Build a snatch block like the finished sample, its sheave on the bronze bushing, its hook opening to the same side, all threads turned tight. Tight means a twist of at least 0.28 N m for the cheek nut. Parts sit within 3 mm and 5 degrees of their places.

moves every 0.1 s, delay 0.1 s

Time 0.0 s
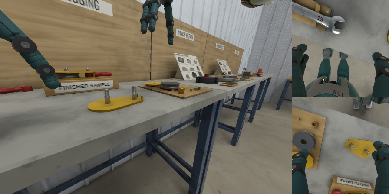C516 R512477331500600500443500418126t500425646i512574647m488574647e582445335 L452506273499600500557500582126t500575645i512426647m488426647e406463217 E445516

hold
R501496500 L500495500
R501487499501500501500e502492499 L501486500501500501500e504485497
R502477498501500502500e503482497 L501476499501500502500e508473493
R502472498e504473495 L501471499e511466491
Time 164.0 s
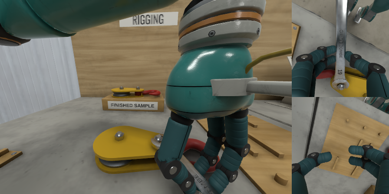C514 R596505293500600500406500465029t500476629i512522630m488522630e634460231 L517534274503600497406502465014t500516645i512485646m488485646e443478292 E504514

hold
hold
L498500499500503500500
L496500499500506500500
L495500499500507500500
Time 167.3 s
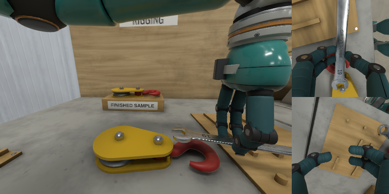C514 R596505293500600500406500465029t500476629i512522630m488522630e634460231 L539530287504600500465502406014t500516645i512485646m488485646e463474290 E504514

hold
hold
L495507501499501500500
L490512503499502501500
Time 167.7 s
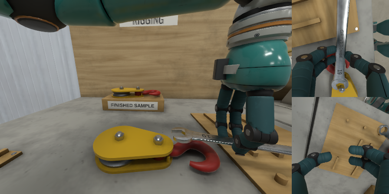C514 R596505293500600500406500465029t500476629i512522630m488522630e634460231 L539529287504600500465502406014t500516645i512485646m488485646e463474290 E504514

L488511503499502501500
L489506501
L490502501
L491500501
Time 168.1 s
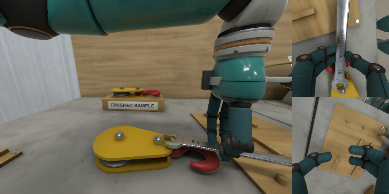C514 R596505293500600500406500465029t500476629i512522630m488522630e635460231 L534534288503600499463500407014t500516645i512485646m488485646e458476290 E504514

L490499501
L490499502
L491500503
hold
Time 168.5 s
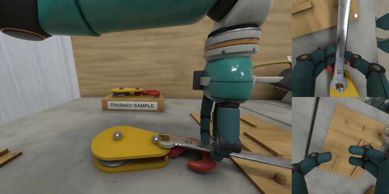C514 R596505293500600500406500465029t500476629i512522630m488522630e634460231 L531534288504600499462500407014t500516645i512485646m488485647e454477291 E504514

L496500501
hold
hold
L496500499500503501500
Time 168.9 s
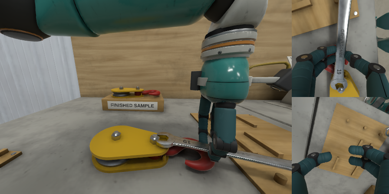C514 R596505293500600500406500465029t500476629i512522630m488522630e634460231 L530534288504600498462500407014t500516645i512485646m488485647e454477291 E504514

L495500498500505501500
hold
L496499501500501500500
hold
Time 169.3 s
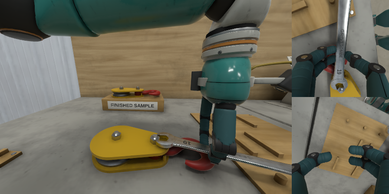C514 R596505293500600500406500465029t500476629i512522630m488522630e634460231 L530534287503600498458500409014t500516645i512485646m488485647e454477291 E504514

hold
L497500502
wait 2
L499499499
L502499497500500500500
L505499498
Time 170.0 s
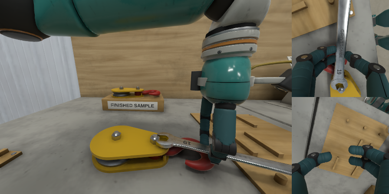C514 R596505293500600500406500465029t500476629i512522630m488522630e634460231 L530534286504600498457500410014t500516645i512485646m488485647e454477291 E504514

L508499499i500516494m500519491
L508499503500495500500
L506500507500490500500
L504500511500488500500
